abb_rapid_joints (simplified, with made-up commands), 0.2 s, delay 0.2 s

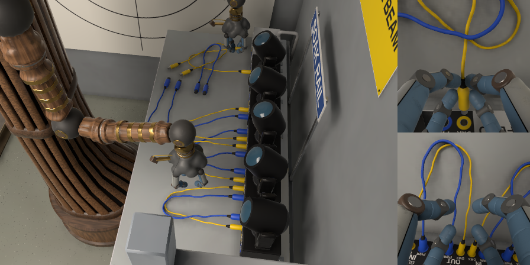R joints 52 0 -43 111 2 -106 -64, 546 -306 159, 8 1 -100, 57 82 6, 43, tips 0 -31 179, 32 0 179, 1 31 179, -31 0 179. L joints 67 50 -96 73 51 -69 -31, 666 478 69, 8 0 -100, -70 71 -6, 18, tips 0 16 178, 17 -1 177, 2 -22 178, -22 2 177. Torso joints 655. Base. Camera 632 -955 1391, -5 57 -82, 99 12 2
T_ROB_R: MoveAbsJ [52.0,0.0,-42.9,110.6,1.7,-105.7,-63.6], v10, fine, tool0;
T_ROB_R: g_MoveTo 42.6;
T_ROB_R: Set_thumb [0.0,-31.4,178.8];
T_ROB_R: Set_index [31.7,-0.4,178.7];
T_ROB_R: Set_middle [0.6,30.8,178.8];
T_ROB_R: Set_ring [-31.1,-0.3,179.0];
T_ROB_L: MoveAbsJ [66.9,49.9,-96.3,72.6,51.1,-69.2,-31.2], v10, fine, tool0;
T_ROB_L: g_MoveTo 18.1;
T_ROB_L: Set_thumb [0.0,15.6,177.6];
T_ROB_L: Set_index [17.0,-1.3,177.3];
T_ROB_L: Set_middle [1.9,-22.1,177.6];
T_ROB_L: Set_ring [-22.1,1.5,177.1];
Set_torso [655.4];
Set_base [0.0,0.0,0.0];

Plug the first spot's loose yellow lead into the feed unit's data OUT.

T_ROB_R: g_MoveTo 42.9;
T_ROB_R: Set_thumb [0.0,-30.9,178.1];
T_ROB_R: Set_index [31.6,0.3,178.3];
T_ROB_R: Set_middle [0.5,31.2,178.9];
T_ROB_R: Set_ring [-30.9,-0.1,178.9];
T_ROB_L: MoveAbsJ [66.1,50.1,-95.7,71.8,51.4,-69.1,-31.5], v30, fine, tool0;
T_ROB_L: g_MoveTo 3.2;
T_ROB_L: Set_thumb [0.0,8.4,173.6];
T_ROB_L: Set_index [5.3,0.0,170.5];
T_ROB_L: Set_middle [0.4,-9.4,171.5];
T_ROB_L: Set_ring [-10.9,-0.3,171.5];
